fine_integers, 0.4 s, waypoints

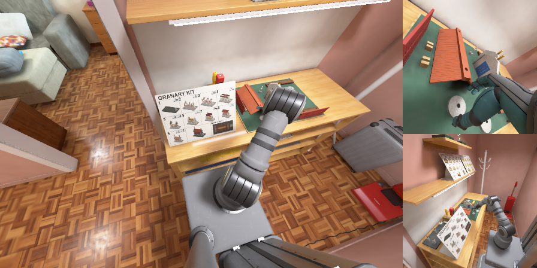R 446 -400 50, 0 0 -100, 75 -67 0, 59, tips 12 3 104, 18 75 105, 3 75 105. Base. Head -15 58. Camera 6 140 715, 51 -14 -85, -26 -97 0
44596,-40010,5050,-28649,-12833,7,5932,1218,318,10446,1791,7503,10544,336,7517,10540,0,0,0,-2611,10109

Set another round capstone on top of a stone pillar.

44533,-39987,1917,-28768,-12743,85,5947,1223,297,10443,1787,7520,10543,343,7473,10542,7,-14,4,-2609,10106
